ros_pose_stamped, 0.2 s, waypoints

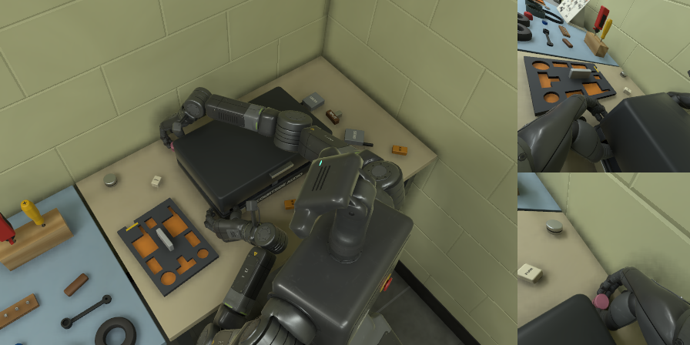R 695 -198 22, -11 13 -98, 98 20 -8, 23, tips 14 27 124, 24 64 126, 6 65 125, -10 40 61, -21 40 56. L 405 -87 44, 67 -58 -46, -58 -80 16, 48, tips 15 -15 125, 24 -78 125, 6 -79 125, -10 -40 66, -21 -39 59. Base. Camera -101 427 1268, 33 -46 -82, -81 -59 0
right_pose: {position: {x: 0.6950, y: -0.1983, z: 0.0222}, orientation: {x: -0.631, y: -0.770, z: -0.017, w: 0.085}}
right_gripper: {position: 0.0225}
right_thumb: {thumb_x: 0.0145, thumb_y: 0.0274, thumb_z: 0.1243}
right_index: {index_x: 0.0237, index_y: 0.0643, index_z: 0.1260}
right_middle: {middle_x: 0.0057, middle_y: 0.0655, middle_z: 0.1253}
right_ring: {ring_x: -0.0096, ring_y: 0.0401, ring_z: 0.0615}
right_little: {little_x: -0.0208, little_y: 0.0398, little_z: 0.0557}
left_pose: {position: {x: 0.4045, y: -0.0872, z: 0.0440}, orientation: {x: 0.826, y: -0.225, z: 0.466, w: 0.225}}
left_gripper: {position: 0.0484}
left_thumb: {thumb_x: 0.0149, thumb_y: -0.0151, thumb_z: 0.1246}
left_index: {index_x: 0.0235, index_y: -0.0783, index_z: 0.1250}
left_middle: {middle_x: 0.0065, middle_y: -0.0786, middle_z: 0.1249}
left_ring: {ring_x: -0.0100, ring_y: -0.0401, ring_z: 0.0660}
left_little: {little_x: -0.0210, little_y: -0.0393, little_z: 0.0593}
base: {forward: 0.0000, left: 0.0000, turn_left: 0.000}

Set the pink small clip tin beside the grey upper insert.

right_pose: {position: {x: 0.6954, y: -0.1983, z: 0.0266}, orientation: {x: -0.632, y: -0.770, z: -0.017, w: 0.085}}
right_gripper: {position: 0.0076}
right_thumb: {thumb_x: 0.0171, thumb_y: 0.0475, thumb_z: 0.1186}
right_index: {index_x: 0.0220, index_y: 0.0524, index_z: 0.1218}
right_middle: {middle_x: 0.0055, middle_y: 0.0566, middle_z: 0.1222}
right_ring: {ring_x: -0.0096, ring_y: 0.0401, ring_z: 0.0585}
right_little: {little_x: -0.0209, little_y: 0.0395, little_z: 0.0543}
left_pose: {position: {x: 0.4054, y: -0.0872, z: 0.0444}, orientation: {x: 0.827, y: -0.222, z: 0.464, w: 0.226}}
left_gripper: {position: 0.0473}
left_thumb: {thumb_x: 0.0181, thumb_y: -0.0160, thumb_z: 0.1249}
left_index: {index_x: 0.0236, index_y: -0.0784, index_z: 0.1250}
left_middle: {middle_x: 0.0066, middle_y: -0.0791, middle_z: 0.1249}
left_ring: {ring_x: -0.0101, ring_y: -0.0401, ring_z: 0.0658}
left_little: {little_x: -0.0214, little_y: -0.0393, little_z: 0.0586}
base: {forward: 0.0001, left: 0.0001, turn_left: 0.000}
